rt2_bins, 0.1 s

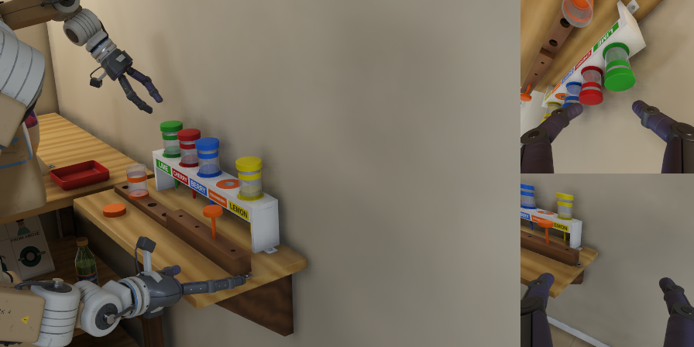R 329 -196 114, 94 26 -21, 29 -94 16, 126, tips 0 -74 146, 0 74 147. L 552 404 243, 47 -44 -77, 71 71 2, 61, tips 0 39 146, 0 -38 147. Base. Camera -221 -1208 741, 52 78 -36, 82 -57 -4

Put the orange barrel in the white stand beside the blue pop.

0 128 128 128 128 128 128 0 128 128 128 128 128 128 116 130 116 126 129 128 135 128 128 128 128 128 128 128 128 128
